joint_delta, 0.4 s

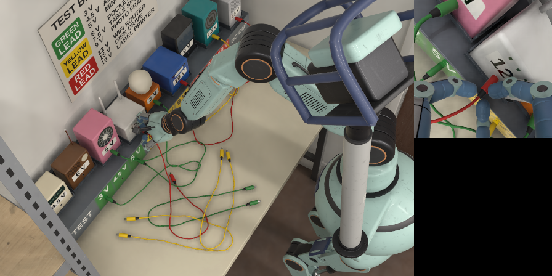R joints -21 37 109 39 -19 43, 595 189 107, 68 7 -73, 33 -92 21, 17, tips 0 -17 133, 13 8 132, -14 8 132. Torso joints 287. Base. Camera -163 806 1541, 34 -41 -84, -83 -55 -7

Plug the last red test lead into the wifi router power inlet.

R499496505500498501507t500497500i503502501m497502501 B500500500
